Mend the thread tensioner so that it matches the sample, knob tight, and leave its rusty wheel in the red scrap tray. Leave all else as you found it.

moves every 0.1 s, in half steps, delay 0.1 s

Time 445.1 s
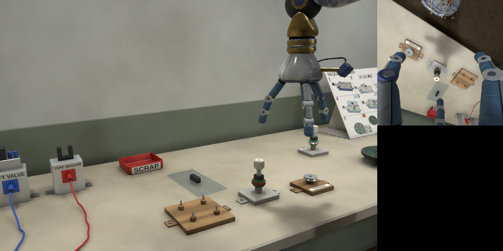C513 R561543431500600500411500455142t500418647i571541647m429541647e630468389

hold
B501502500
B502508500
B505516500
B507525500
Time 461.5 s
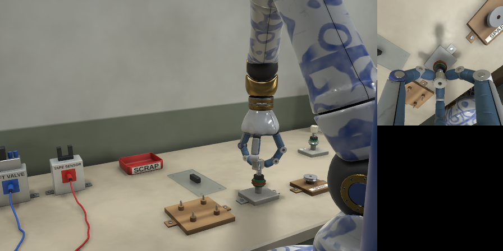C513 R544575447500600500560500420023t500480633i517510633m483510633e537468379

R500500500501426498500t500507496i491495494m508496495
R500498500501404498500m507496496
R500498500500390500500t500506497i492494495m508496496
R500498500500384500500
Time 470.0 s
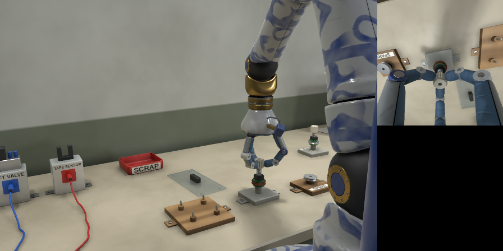C513 R544575447500600500401500514021t500482631i515510632m484509631e554465381

R501498498500382500500
R501498498500382500500
R501498498500384500500
R501498498500384500500
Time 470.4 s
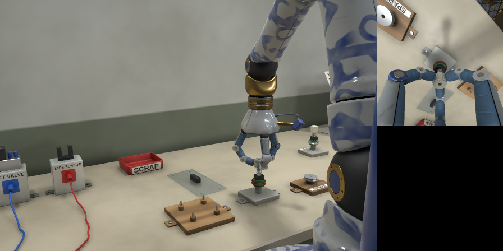C513 R544575447500600500417500444021t500481632i515509632m484509631e557465381

R501498498500390500500
R503498500500428500500
R500498500500472500500
hold
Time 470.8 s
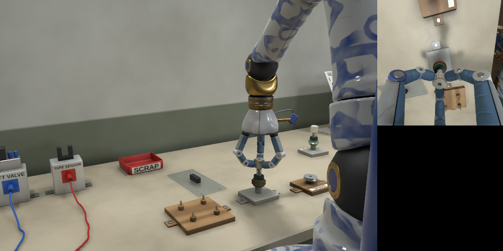C513 R544575447500600500474500403021t500481632i515509632m484508631e559465382

hold
Rt500503498i498496498m504499498
hold
hold
R503496500
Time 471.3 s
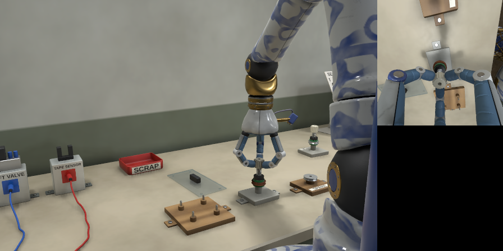C513 R544575447500600500476500403021t500481632i516509632m484509631e559465382

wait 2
Rt500504498i496496497m505497497
Rt500505497i495495496m506497496
Rt500502499i497498498m503498498
R500498500500502500500t500499500i501500500m500501500
R500498500500506500500i501501500m499501500
R500498500500512500500t500498500i502501500m499501500
R500498500500524500500t500498500i502501500m498501500
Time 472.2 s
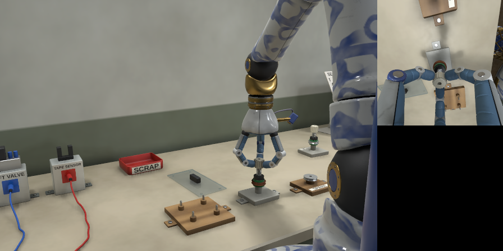C513 R544574447500600500474500403024t500480632i517509632m483510632e559465382

R501498498500540500500
R501500498500566500500
R500500500500592500500i501501500
R500500503500610500500
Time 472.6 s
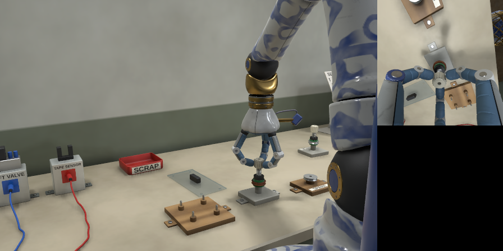C513 R544574447500600500447500415027t500478632i519510632m481511632e558465381

R500500500500616500500i501501500
R500500500500616500500m499501500
R500500500500616500500
R500500500500616500500
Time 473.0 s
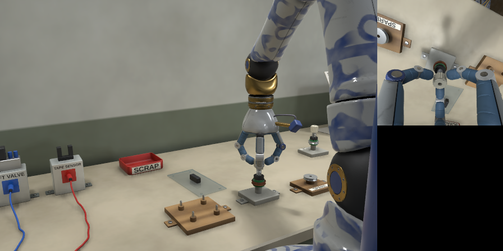C513 R544574447500600500405500469028t500478632i519511632m481511632e556465381

R500500500500616500500
R498498499502616501500
R500498500502616501500t500499500
R500500500499618502500
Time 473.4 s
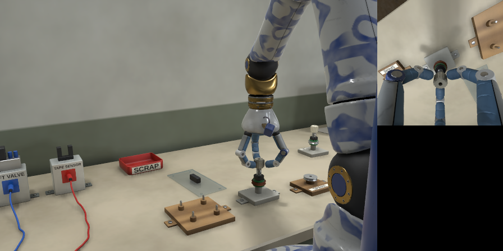C513 R544574447500600500419500558029t500478632i520511632m480512632e553465380

R500500500499618502500
R500500500500616500500
R500500500500616500500
R500500500500616500500
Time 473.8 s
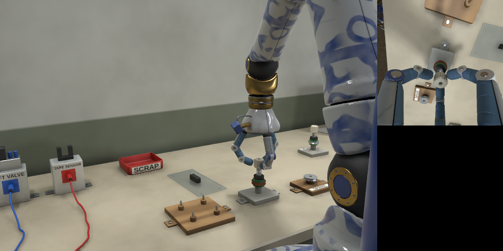C513 R544574447500600500489500599030t500477632i520511632m480512632e550465380

R500500500500616500500
R501498498500616500500
R500500500500616500500
R500500500500616500500
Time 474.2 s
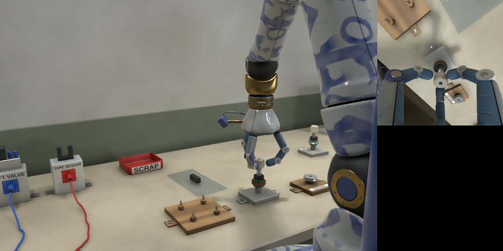C513 R544574447500600500558500582030t500477632i520511632m480512632e547466380

R500500500502616501500e476504496
R500498500502618501500
R500500500500618500500
R500500500500616500500
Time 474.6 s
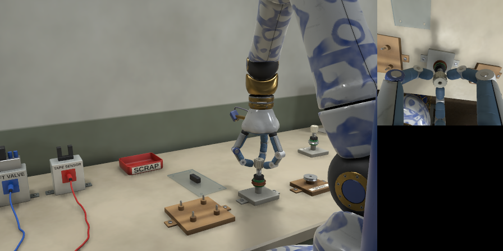C513 R544574447500600500599500512030t500477632i520511632m480512632e543466379

R500500500500616500500
R500500500500598500500t500505500i496498500m504498500
R500500500500566500500
R500500500500532500500i496498500m504498500
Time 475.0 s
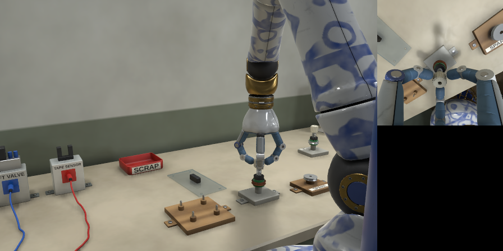C513 R544574447500600500571500430029t500478632i519511632m481511632e538467379

R500498500500504500500t500499500i499500500m500499500
R500500500500472500500t500502499i496498498m503498498
R500500500500440500500t500504497i493496495m506496496
R500500500500412500500t500506496i492495494m508496494
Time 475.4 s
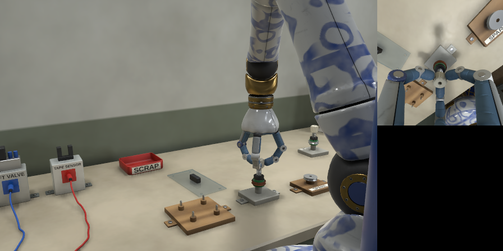C513 R544574447500600500566500425024t500480632i517510633m483510632e538467379

R500498500500394500500m507497496
R500498500500386500500t500506497i492494495m508496496
R500498500500384500500
R500496500500384500500
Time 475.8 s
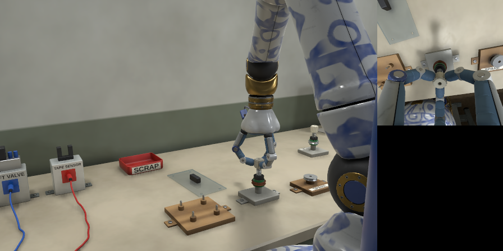C513 R544575447500600500599500486021t500481631i515509631m484509631e542467379

R500498497500384500500
R500498497500382500500
R500498497500382500500
R501498498500384500500
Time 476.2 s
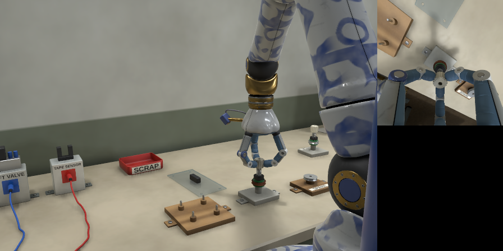C513 R544574447500600500583500556020t500482632i516509632m485509632e546466380

R501498498500384500500
R501498498500384500500
R501498498500382500500
R501498498500382500500
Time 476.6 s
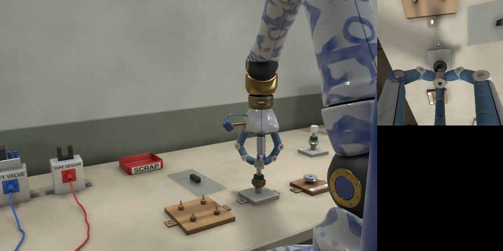C513 R544574447500600500514500599020t500482632i516509632m485509632e549465380

R501498498500382500500
R501498498500384500500
R501498498500384500500i493493494m508496495
R501498498501384498500
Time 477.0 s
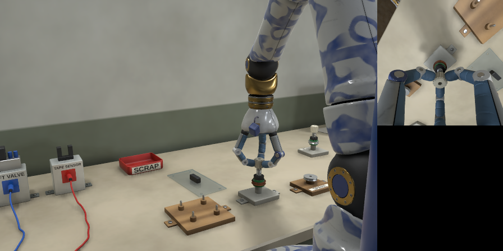C513 R544574447500600500428500570020t500482632i515509632m484509632e552465380

R501498498501382498500
R501498498500382500500
R501498498500384500500
R501498498500384500500
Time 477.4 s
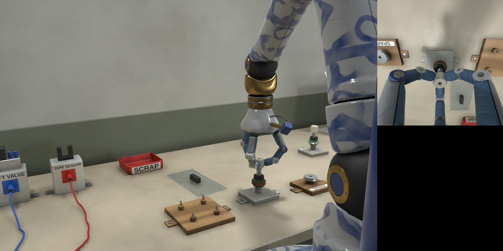C513 R543574447500600500400500493020t500481632i515509632m485509632e555465381

R501498498500382500500
R503498500500382500500
R503498500501384498500
R503498500501408498500
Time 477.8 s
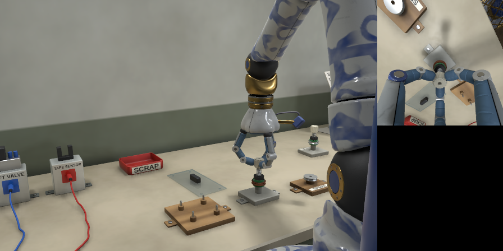C513 R544574447500600500439500421020t500481632i516509632m484509632e558465381

R503498500500452500500
hold
hold
hold
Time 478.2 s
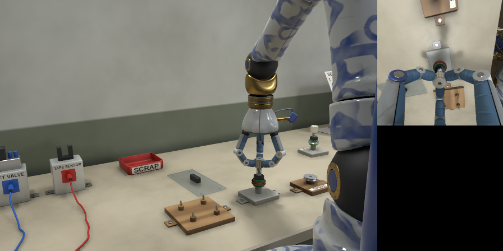C513 R544574447500600500477500403020t500481632i515509632m484509632e559465381

R501498498500504500500t500503499i497496498m504498498
R501498498500506500500t500501500i499500500m501500500
R502498501500510500500t500499500i501501500m499500500
R502500501500518500500t500499499m499501499
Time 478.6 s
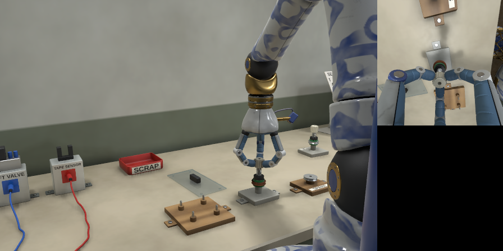C513 R544574447500600500474500403022t500480633i516509632m484509633e559465381

R501500498500534500500t500498499i502501499m498501499
R501500498500552500500t500497499i502501499
R500500500500576500500i502501500
R499500502500596500500t500499500m499500500
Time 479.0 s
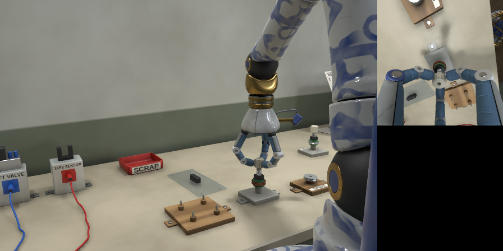C513 R544574447500600500448500415027t500478632i518510631m482511632e558465381

R499498502500606500500
R500498500499608502500
R500500500499610502500
R500500500500610500500t500500501i501500501
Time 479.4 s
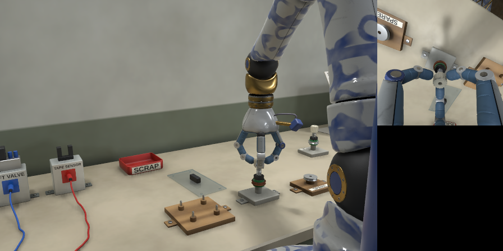C513 R544574447500600500404500474028t500477632i519511632m481511632e556465381

R500500500500608500500i501501501m499501501
R501500498500608500500
R500500500500608500500
R500500500500610500500
